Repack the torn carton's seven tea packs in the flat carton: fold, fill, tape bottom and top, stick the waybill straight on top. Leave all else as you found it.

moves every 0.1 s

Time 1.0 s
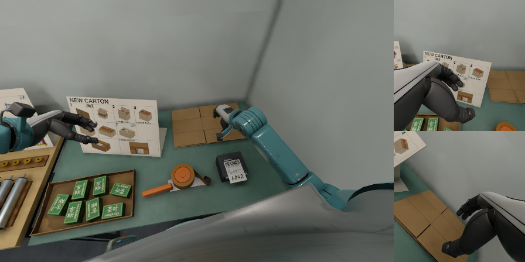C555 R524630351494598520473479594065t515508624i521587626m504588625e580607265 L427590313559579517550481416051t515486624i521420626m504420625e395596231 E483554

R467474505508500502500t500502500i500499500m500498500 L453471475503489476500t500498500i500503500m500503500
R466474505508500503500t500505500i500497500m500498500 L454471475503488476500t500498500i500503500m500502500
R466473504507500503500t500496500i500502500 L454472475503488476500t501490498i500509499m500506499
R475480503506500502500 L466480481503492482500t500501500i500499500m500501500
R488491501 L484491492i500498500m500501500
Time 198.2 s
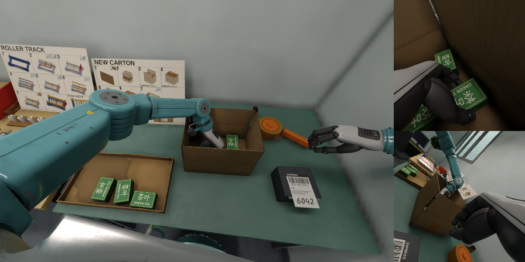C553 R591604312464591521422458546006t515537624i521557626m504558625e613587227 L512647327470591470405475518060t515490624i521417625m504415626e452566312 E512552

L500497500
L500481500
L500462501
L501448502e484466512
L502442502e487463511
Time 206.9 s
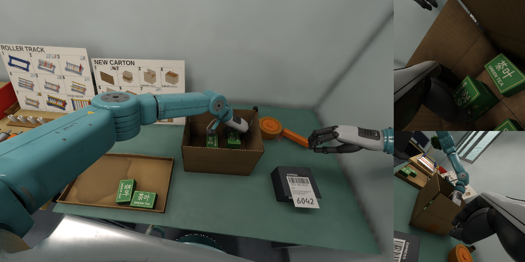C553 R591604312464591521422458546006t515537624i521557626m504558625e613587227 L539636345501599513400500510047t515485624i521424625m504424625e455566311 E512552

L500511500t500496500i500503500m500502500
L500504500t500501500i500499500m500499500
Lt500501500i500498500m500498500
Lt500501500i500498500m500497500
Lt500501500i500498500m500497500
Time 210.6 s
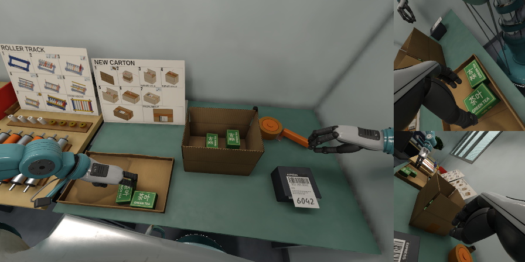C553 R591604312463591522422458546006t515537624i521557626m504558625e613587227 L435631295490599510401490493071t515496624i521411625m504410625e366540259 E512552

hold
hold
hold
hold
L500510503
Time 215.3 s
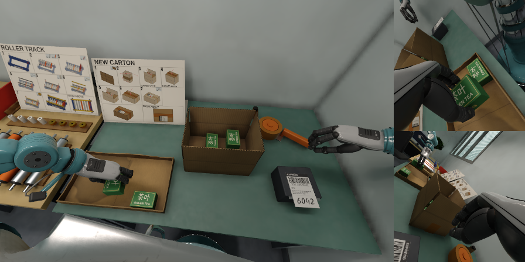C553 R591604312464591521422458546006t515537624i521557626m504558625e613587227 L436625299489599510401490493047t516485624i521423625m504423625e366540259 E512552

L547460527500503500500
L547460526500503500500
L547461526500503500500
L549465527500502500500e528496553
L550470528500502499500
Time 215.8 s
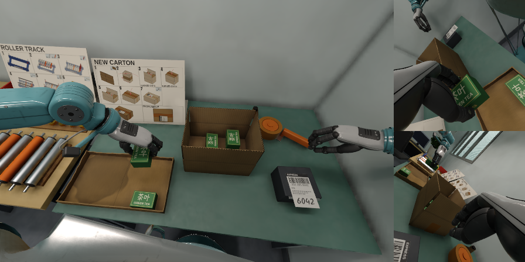C553 R591604312464591521422458546006t515537624i521557626m504558625e613587227 L459606311489599510401489498047t516485624i521423625m504423625e377542284 E512552

L552477529500503499500
L553483529500503500500
L556488530500503500500
L557493531501503499500e555497538
L558496532501503499500e557498532
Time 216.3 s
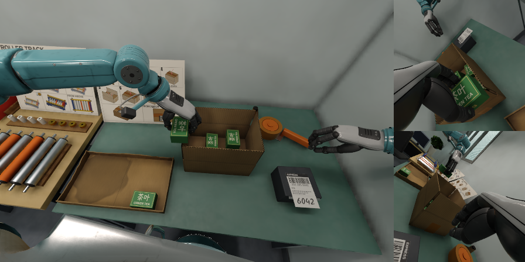C553 R591604312464591521422458546006t515537624i521557626m504558625e613587227 L491596328490599510401489504047t516485624i521423625m504423625e403539308 E512552

L557498532e558500526
L552503530501502499500
L545510527501502500500
L533521523501502500500
L522531518
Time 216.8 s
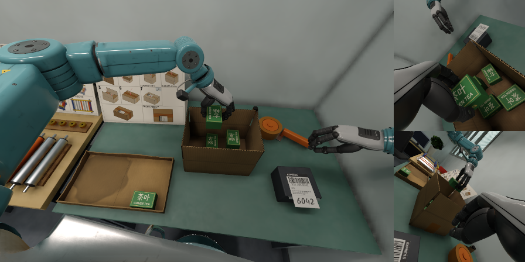C553 R591604312464591521422458546006t515537624i521557626m504558625e613587227 L515598341490599510401489508047t516485624i521423625m504423625e431543318 E512552

L509542513501501499500
L501550509e509525497
L497553507e507525496
L496550505
L497544502
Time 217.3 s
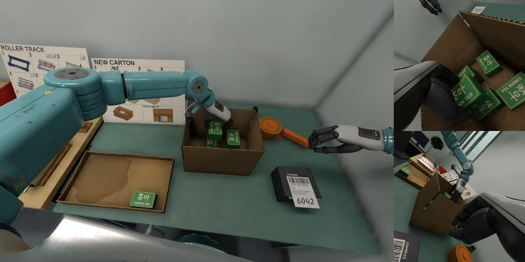C553 R591604312464591521422458546006t515537624i521557626m504558625e613587227 L519625347491599511401490509047t516485624i521423625m504423625e438556316 E512552

L498536501
L499528501
L500520500t501488498i499508499m501505499
L500511500t500496500i500503500m500502500
Lt500501500i500499500m500499500
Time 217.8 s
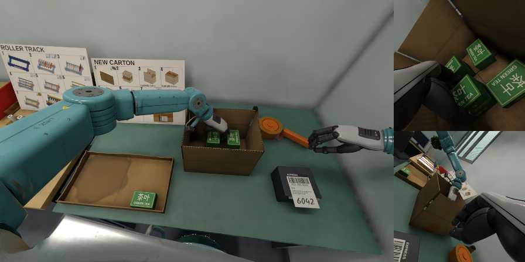C553 R591604312464591521422458546006t515537624i521557626m504558625e613587227 L519638347491599511401490509048t516486624i521423625m504423625e441564313 E512552

Lt500501500i500499500
Lt500501500i500498500m500498500
Lt500502500i500498500m500497500
Lt500504500i500494500m500494500
Li500495500
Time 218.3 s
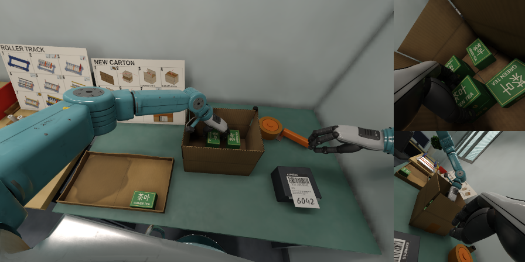C553 R591604312464591521422458546006t515537624i521557626m504558625e613587227 L519638347491599511401490509053t515488624i521421625m504420625e441564313 E512552

Lt500502500
hold
hold
hold
L500481500
L500462499e490476508
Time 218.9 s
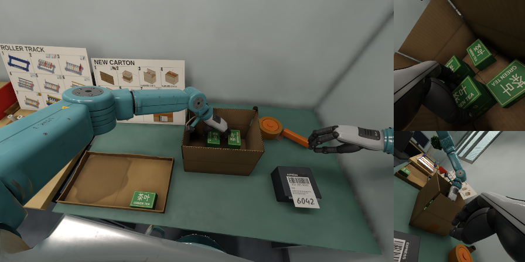C553 R591604312463591521422458546006t515537624i521557626m504558625e613587227 L519635347491599511401490509060t515491624i521416625m504416625e440563314 E512552

L501449499
L502444496
L500441494
L497443490498500500500t500502500i500497500m500498500e487468503
L488453482496500500500t500508500i500492500m500492500
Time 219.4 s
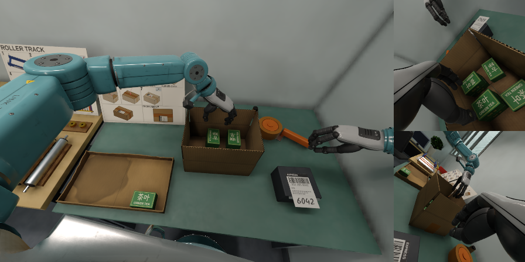C553 R591604312463591521422458546006t515537624i521557626m504558625e613587227 L518606344491599511401490509061t515491624i521416625m504415625e434546317 E512552

L477466473495500499500t500513500i500487500m500487500
L464482464492500498500t500514500i500485500m500483500
L455494457490500498500t500512499i500491500
L450500453489500498500i500495500e446501480
L449501452489500498500i500498500
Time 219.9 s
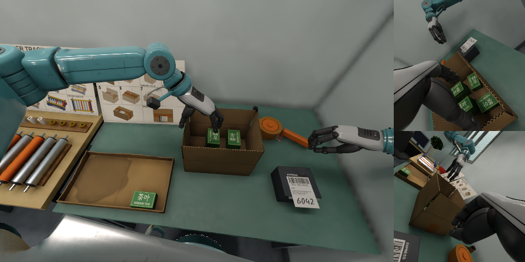C553 R591605312463591521422458546006t515537624i521557626m504558625e613587227 L499596325494600498401494510096t515508624i521399626m504397625e410542312 E512552

L449502451489500499500
L449504451488500499500
L451508454489500498500
L454513459491500498500
L459523465492500499500
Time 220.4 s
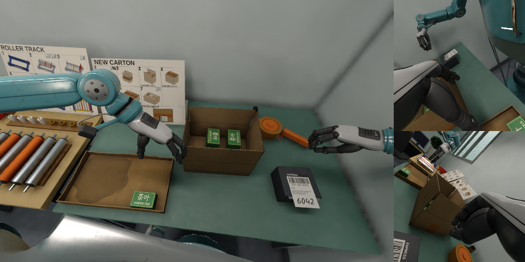C553 R591604312463591522422458546006t515537624i521557626m504558625e613587227 L473599300497598480400499510096t515509624i521397625m504396625e383544292 E512552

L464532471494501500500
L469542478496501500500
L473550484
L476555487e496508490
L478553489
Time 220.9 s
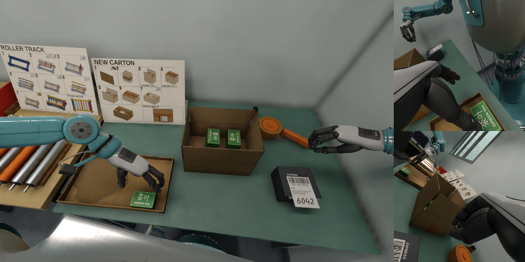C553 R591604312463591521422458546006t515537624i521557626m504558625e613587227 L456622289498597474401500511096t515509624i521397625m504396625e374548279 E512552

L486533494
L495512498
hold
hold
hold
hold
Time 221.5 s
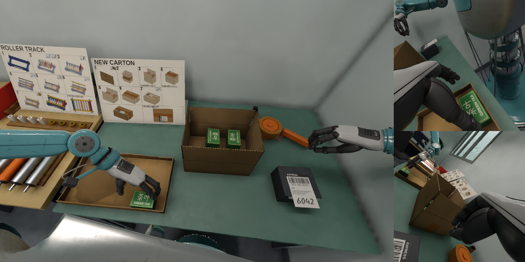C553 R591604312464591521422458546006t515537624i521557626m504558625e613587227 L453631287497597474401500511096t515509624i521397625m504396625e374550279 E512552

L500513500
L499525500
L499530500
L500528501
L500526500
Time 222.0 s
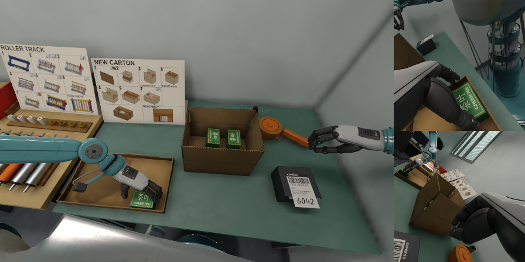C553 R591604312464591521422458546006t515537624i521557626m504558625e613587227 L453642287497597474401500511096t515509624i521397625m504396625e377555282 E512552

L500522500
L500513500
hold
hold
L500500500t500495501i500504500m500503500
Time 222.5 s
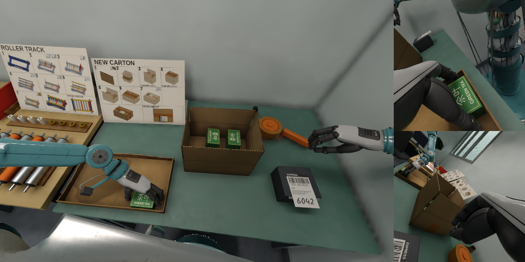C553 R591604312464591521422458546006t515537624i521557626m504558625e613587227 L453648287497597474401500511096t515509624i521397625m504396625e379558283 E512552

Lt500492501i500506500m500505500
Li500506500
Lt500495500i500505500m500505500
Lt500496500i500505500m500505500
Lt500496500i500505500m500505500
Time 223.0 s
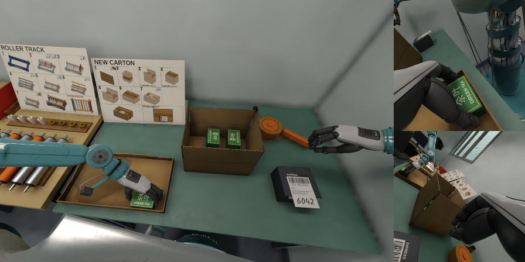C553 R591604312464591521422458546006t515537624i521557626m504558625e613587227 L453648287497597474401500511081t516500625i521406625m504403625e379558283 E512552

Lt500496500i500505500m500505500
Lt500501500i499500500m500505500
Lm500505500
Lt500497500i500503500m501500500
Lt500488501i500508501m500501500
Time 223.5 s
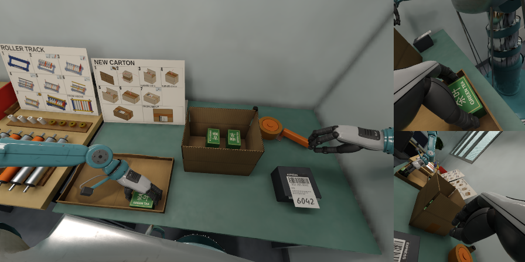C553 R591604312464591521422458546006t515537624i521557626m504558625e613587227 L453648287497597474401500511078t515501624i521408625m504408625e379558283 E512552

Lt500482501i500511501m500503500
L500497500t500482501i500511501m500505500
L500484500t501483500
L500470501i500512500
L500463501
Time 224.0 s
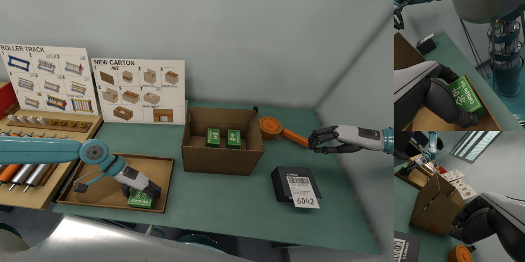C553 R591604312463591521422458546006t515537624i521557626m504558625e613587227 L453640287497597475401500511075t515498625i521409626m504408625e377555281 E512552

L500465500
L500478499
hold
hold
hold
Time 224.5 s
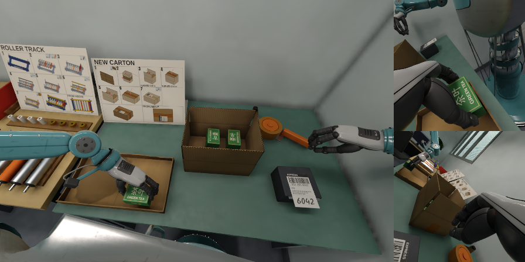C553 R591604312463591521422458546006t515537624i521557626m504558625e613587227 L453632287497597475401500511075t515498625i521409625m504408625e374551278 E512552

L510475505
L520450510e501486507
L524442512
L526445513
L531453515499499500500
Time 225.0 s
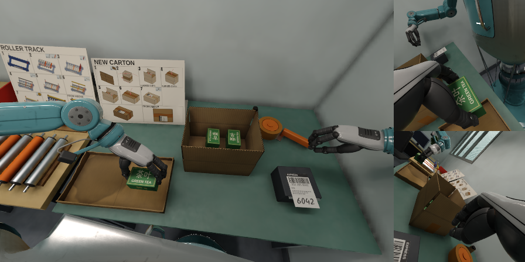C553 R591604312464591521422458546006t515537624i521557626m504558625e613587227 L464607293497597475401500511075t515498625i521409625m504408625e376546283 E512552

L536462519
L543473523
L548482526e539497542
L553490528e546498542
L556495530t502484500i499511500e550500538
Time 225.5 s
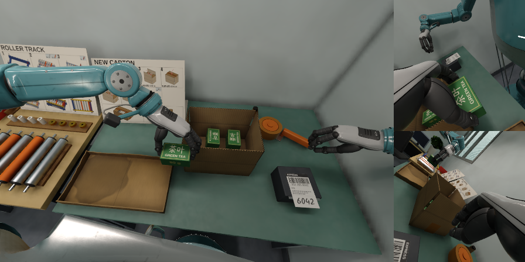C553 R591604312464591521422458546006t515537624i521557626m504558625e613587227 L489596305497596474401500510075t515498625i521409625m504408625e395544303 E512552

L557498531e554502533
L557498532e555502527
L557498531501499499500e558502522
L556500531e557504516
L551505527e555505511
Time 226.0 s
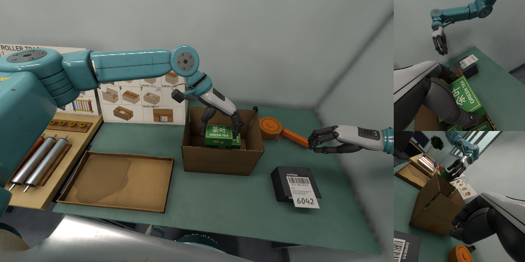C553 R591604312464591521422458546006t515537624i521557626m504558625e613587227 L516595320497596473400500510075t516498625i521409625m504408625e426546317 E512552

L543513522
L533524516
L523534509
L513544502
L506551498e511525493
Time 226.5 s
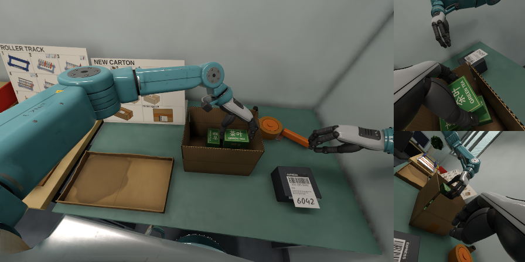C553 R591604312464591521422458546006t515537624i521557626m504558625e613587227 L533609326498596473400500509075t516498625i521409625m504408625e445554316 E512552

L503551496e509524492
L502547496e509524492
L501542497
L500535499
L500526500
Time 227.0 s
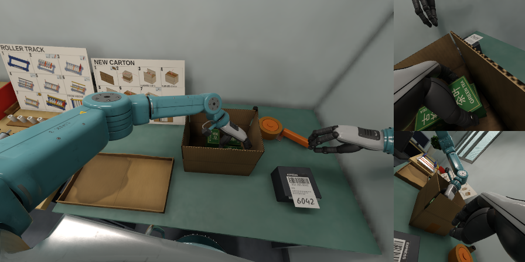C553 R591604312464591521422458546006t515537624i521557626m504558625e613587227 L534634324498596474400500509075t516498625i521409625m504408625e450567312 E512552

L500519500t500488501i500509501m500504500
L500511500t500496500i500503500m500501500
Lt500501500i500499500m500499500
Lt500501500m500498500
Lt500501500i500498500m500498500
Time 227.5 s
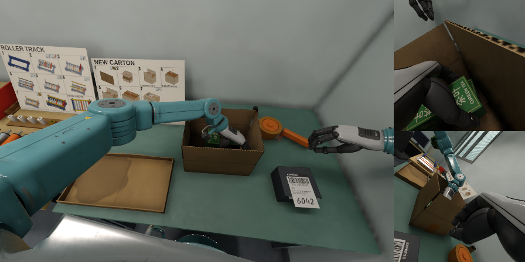C553 R591604312464591521422458546006t515537624i521557626m504558625e613587227 L534638324498597474400500509078t516500624i521407625m504407625e452570310 E512552

Lt500502500i500498500m500497500
Lt500504500i500494500m500496500
Li500495500
Lt499502500i500497500
Lm500499500
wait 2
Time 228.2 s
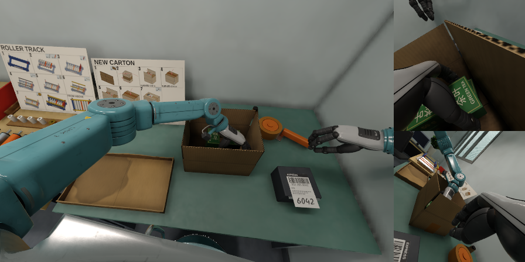C553 R591604312464591521422458546006t515537624i521557626m504558625e613587227 L534638324498597474400500509088t515504624i521401625m504402626e452570310 E512552

L500480501
L500460501
L499446502e486468514
R499500500 L497442503e487465513
R497500501 L495440506500499501500e487466510
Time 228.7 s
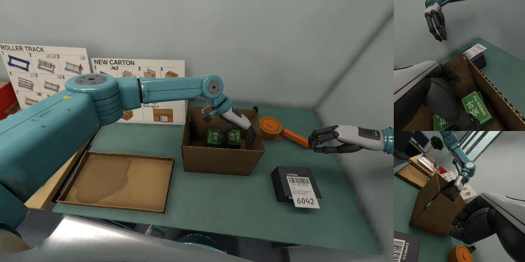C553 R591604312463591521422458546006t515537624i521557626m504558625e613587227 L533614326498597475400500509088t515504624i521401625m504402626e446558315 E512552

R492499501499500499500 L491443508501498501500t500503500i500498500m500497500e486468507
R479498503499499497500 L483456511502496500500t500508499i500496500m500491500e479473505
R465496506498498495500 L475471515504494500500i500495500
R451495508497497493500 L465488520507491501500i500495499
R442494510496497492500 L459498523508489501500
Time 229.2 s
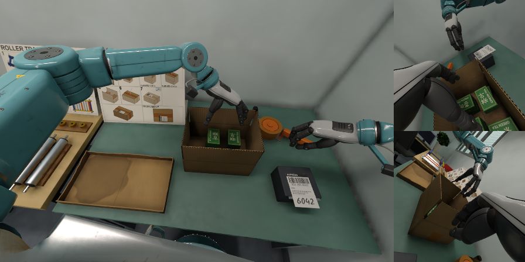C553 R574603314471594516417467545006t515537624i521557626m504558625e611588231 L520598334499599483400499497096t515512623i521396625m504394626e433545318 E512552

R437493510496497492500 L455504523509488501500
R436493510496497492500 L455505523509488501500e458493490
R436494510496497492500 L455505523509488501500e462492489
R440494509496497493500 L459505522509489501500
R462495506498498496500 L474504514506493501500
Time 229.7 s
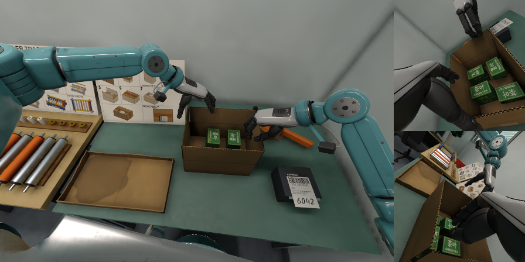C553 R542600320484598507411483542006t515537624i521557626m504558626e601589250 L498600347500600499403500476096t515512623i521394624m504393626e412542313 E512552

R487498502 L491501505
R500500500
L501500499500500500500
hold
hold
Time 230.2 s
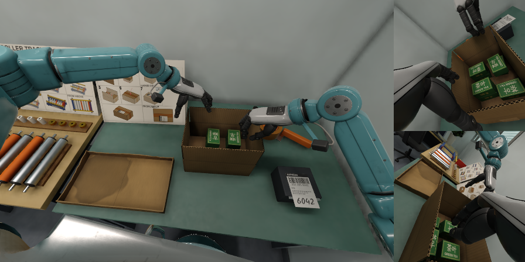C553 R541600320484598507411483542006t515537624i521557626m504558626e599589252 L497600347500600500403500475096t515512623i521394624m504393626e410542312 E512552

hold
L501500500e501505500
Le499516498
Le500524497
Le500527496
